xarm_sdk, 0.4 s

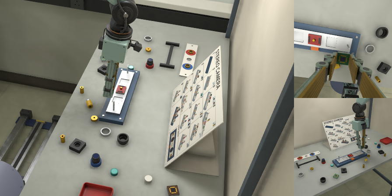R 617 208 926, -11 -6 -99, 4 -100 5, 35. Base. Camera 889 -829 1851, -9 74 -67, 98 19 8
arm.set_servo_cartesian([616.7, 208.1, 925.6, 176.9, 6.7, 2.2])
arm.set_gripper_position(169)
base.move(0.0, 0.0, 0.0)

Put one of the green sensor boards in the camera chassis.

arm.set_servo_cartesian([640.9, 253.7, 880.6, 176.9, 5.3, -0.1])
arm.set_gripper_position(122)
